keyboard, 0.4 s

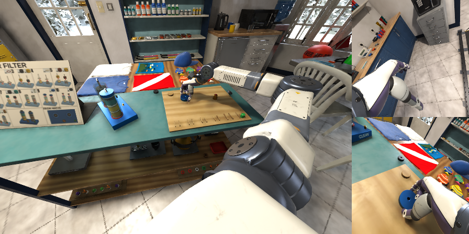R 59 419 614, -17 98 -12, -58 0 82, 35, tips 15 12 124, 15 80 126, 6 44 71, -10 40 63, -21 40 56. L -569 241 -544, 0 100 0, 64 0 77, 96, tips 15 12 123, 21 -106 124, 4 -106 125, -13 -107 122, -28 -104 102. Base. Head -43 44. Camera 446, 0 69 72, 100 0 0

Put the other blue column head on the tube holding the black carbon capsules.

R> a3 r11 s1 x15 thumb 0 4 -1 index 0 -3 -1 middle 0 0 -3 ring 0 0 -3 little -1 0 -2
